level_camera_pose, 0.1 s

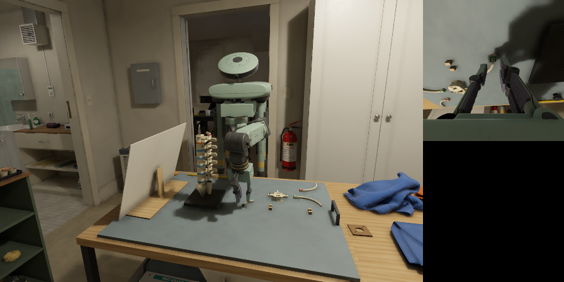R 107 441 862, 12 96 27, -91 0 42, 26. Base. Camera 1355, -1 24 97, 100 4 0
R527610465512596527409500542026 B500500500

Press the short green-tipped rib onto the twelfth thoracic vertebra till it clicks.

R527614465511596527408500539026
